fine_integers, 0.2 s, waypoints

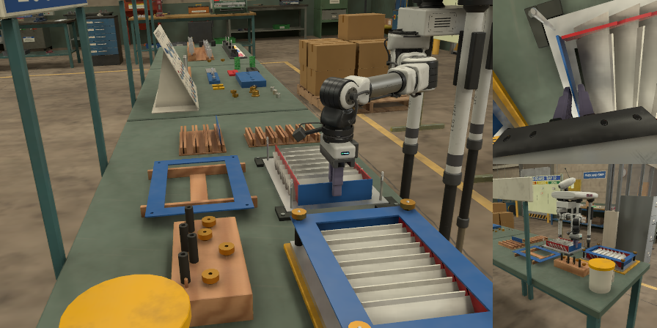R 653 558 46, 0 0 -100, 1 -100 0, 13. Base. Camera 960 1506 488, -10 -93 -36, -99 12 -3
65274,55773,4647,-31396,-109,-36,1348,0,0,0

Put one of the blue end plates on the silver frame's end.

65269,55769,4667,-31405,-125,-46,1348,21,-2,0
